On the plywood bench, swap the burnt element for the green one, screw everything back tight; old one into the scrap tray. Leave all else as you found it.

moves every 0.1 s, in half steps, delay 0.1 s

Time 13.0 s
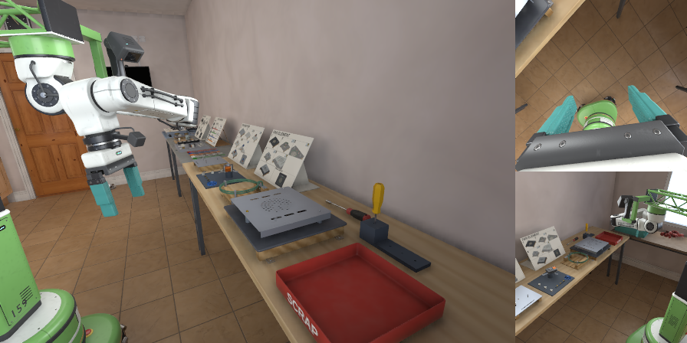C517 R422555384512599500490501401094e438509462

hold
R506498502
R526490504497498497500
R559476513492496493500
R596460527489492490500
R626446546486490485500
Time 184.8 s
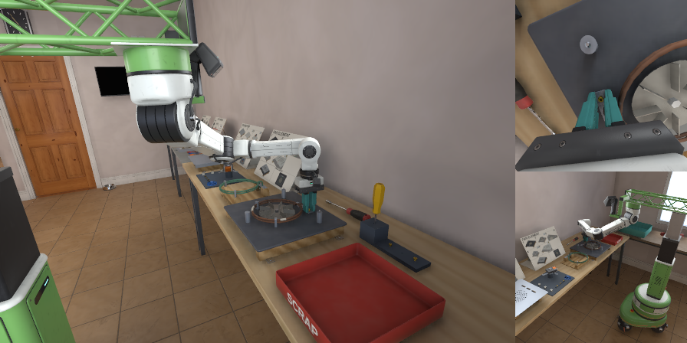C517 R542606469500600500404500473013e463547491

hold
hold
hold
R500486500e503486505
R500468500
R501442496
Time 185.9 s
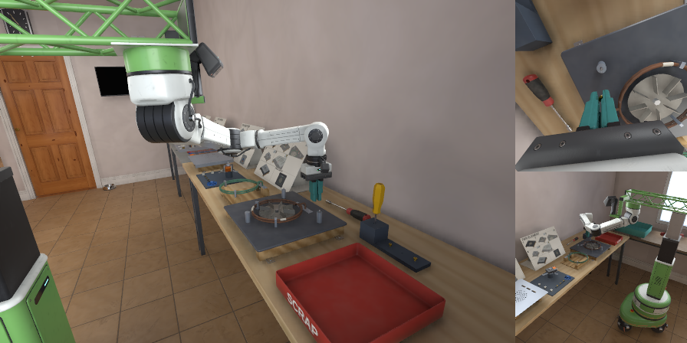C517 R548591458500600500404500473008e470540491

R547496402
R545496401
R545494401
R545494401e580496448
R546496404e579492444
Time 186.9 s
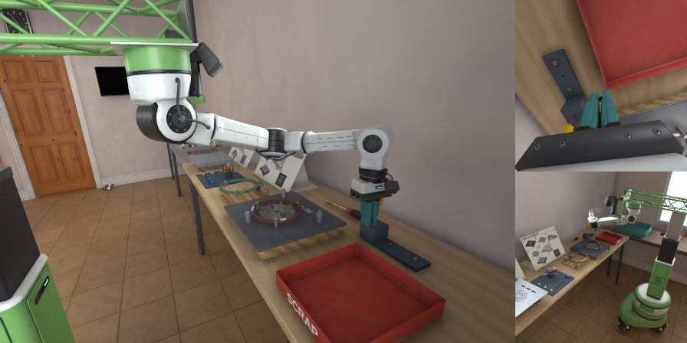C517 R575591410499600500404499473008e511539465

R588528495
R594534510e542486442
R581542516
R560546516
R532542511
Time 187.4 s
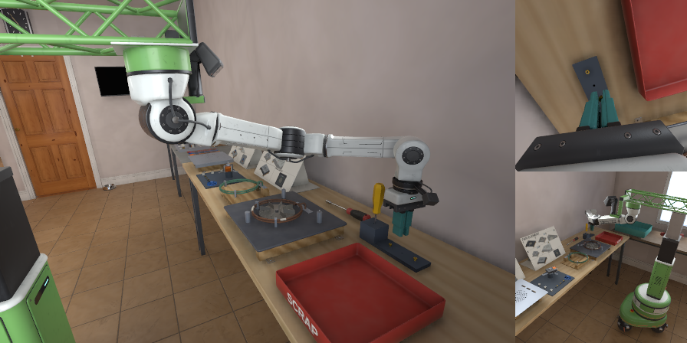C517 R597600410499600500404499473008e523537449

R511530506
R501518503
R499510502
hold
R500502500
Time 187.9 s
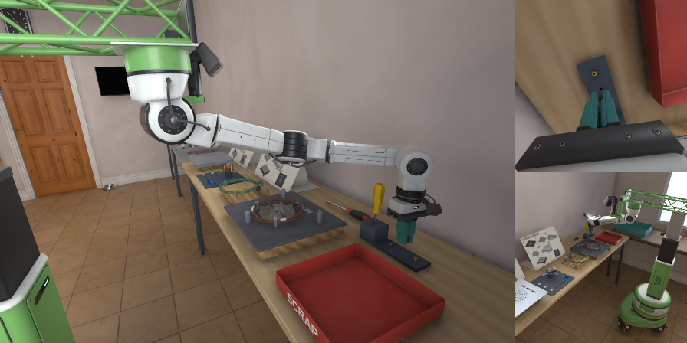C517 R599606411500600500404500473008e524539445

hold
hold
hold
R499520502
R499540502
R499540502
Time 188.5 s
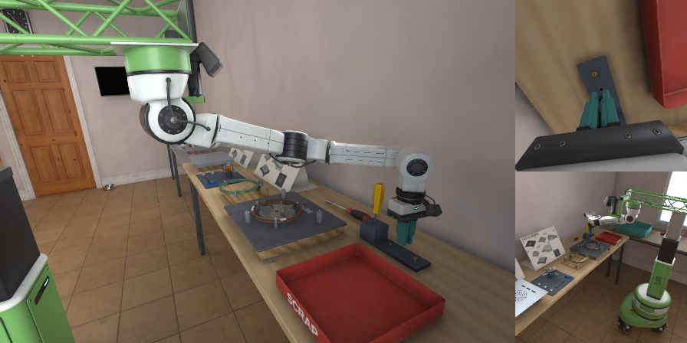C517 R599608411500600500404500473008e524540445

R502524501
R500516500
R500512500
R500506500
hold
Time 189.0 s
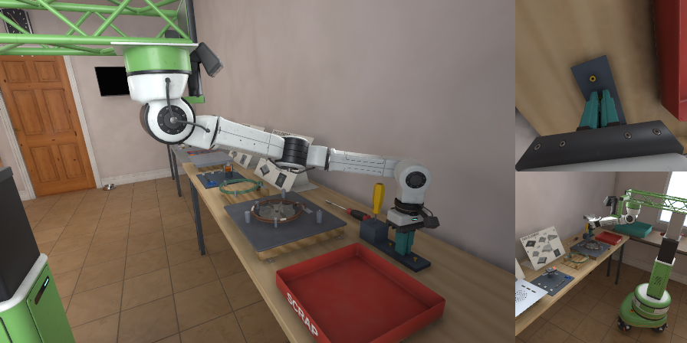C517 R599615411500600500404500473008e524543442

hold
hold
R500500500500500500510
R500500500500500500507
hold
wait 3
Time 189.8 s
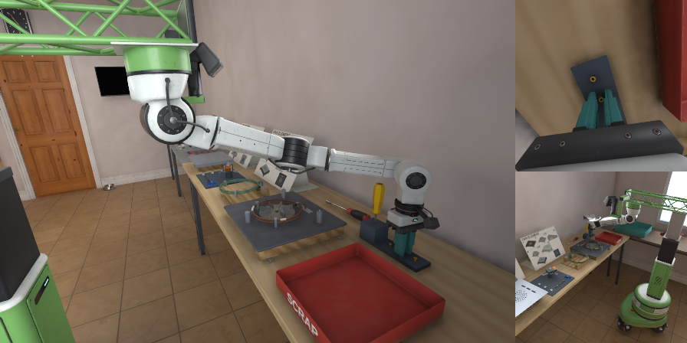C517 R600615411500600500404500473015e524543442

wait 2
R498462499
R490428499e503466528
R465418493
R434432489
R414440487
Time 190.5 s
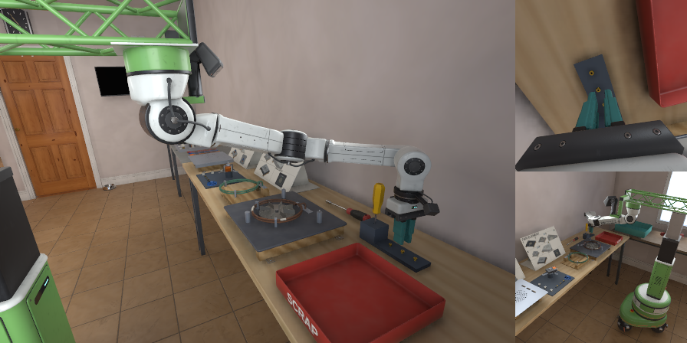C517 R596604410501600500404500473015e523539448

R408446491501500503527
R410456506505500504500e465492554
R416464525509498505500
R424472551511498504500
R431480570515500505500
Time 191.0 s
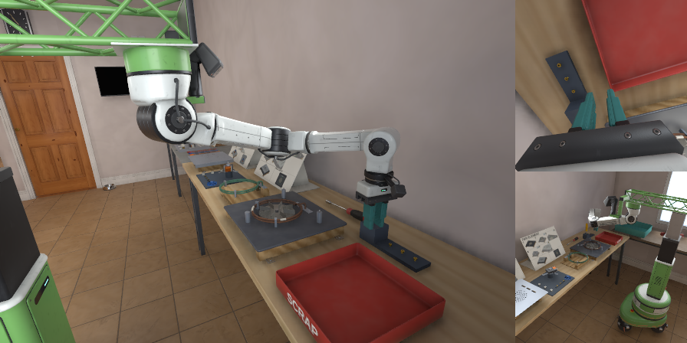C517 R574590411500600504404501473028e513538464

R438486587516500508500e455464559
R442490599518500508500e455446561
R442492607521498507500e449448559
R442494605521498507500e452440551
R442492605521500507500e449444546
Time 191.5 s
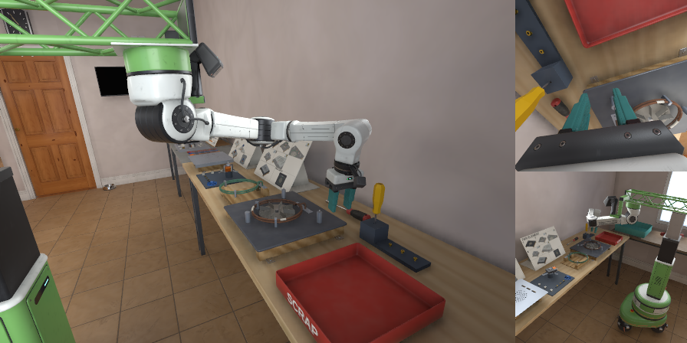C517 R557587434495598519404501473042e500529480

R444492606521500507500e444458543
R445494602521500507500e444472536
R449498597519498506500e445472533
R459514579513500504500
R472530558510500503500
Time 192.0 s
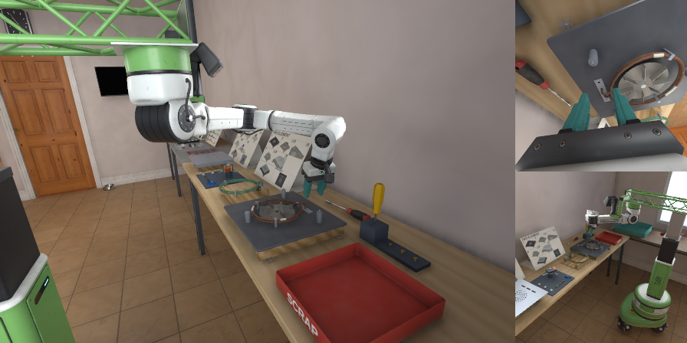C517 R542586461490592537404500472042e485518491

R485534533
R492526516
R498514508
R501508504
hold
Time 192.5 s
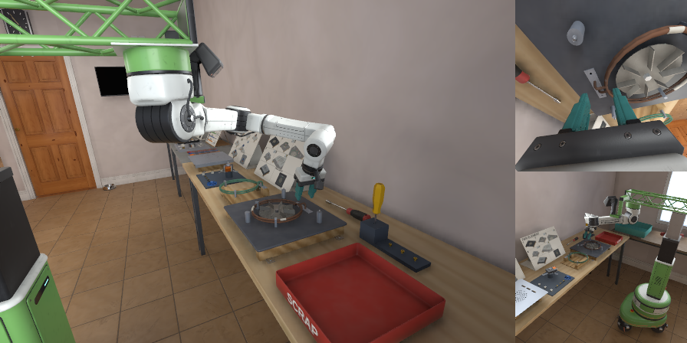C517 R538592470488591541404500472042e479520493

R500502500
hold
hold
hold
R496518507
R492536516
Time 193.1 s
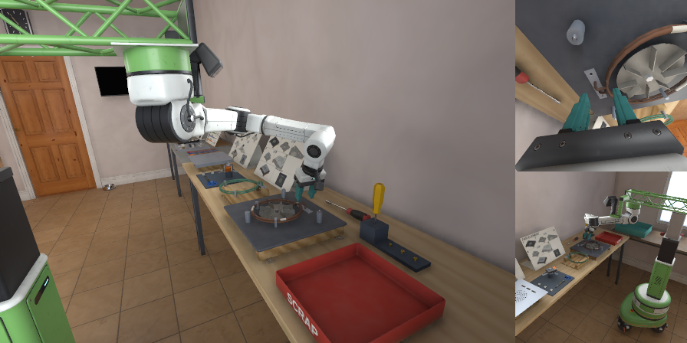C517 R538593471489591541404500472042e479520493

R491542520e487520502
R494538519e491512501
R496534513
R497524510
R496510505
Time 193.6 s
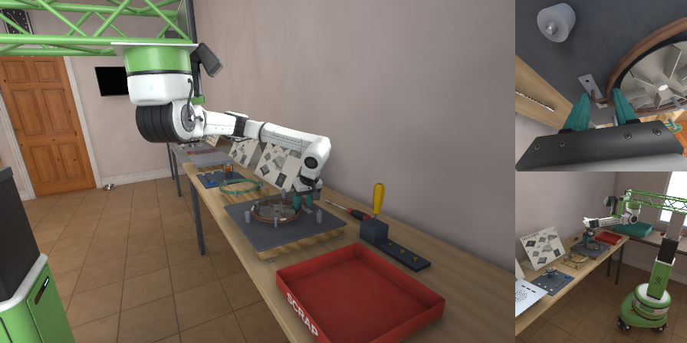C517 R536604475488591541404500472042e476525493

hold
R500500500
R500500500500500500460
R500500500500500500460
R500498500500500500460
R500498500500500500461
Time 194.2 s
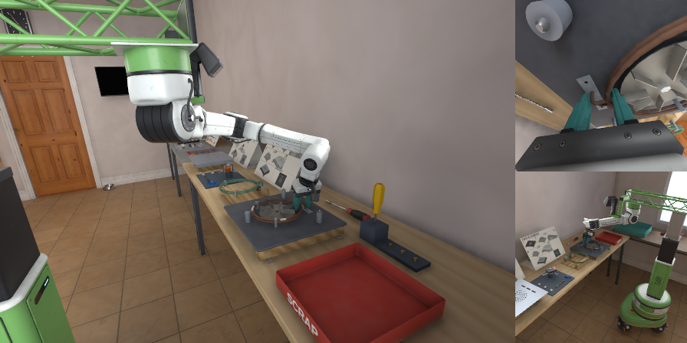C517 R536605476488591541404500472034e476526493

hold
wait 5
R500488500
R500478500
R499466497
R499456497
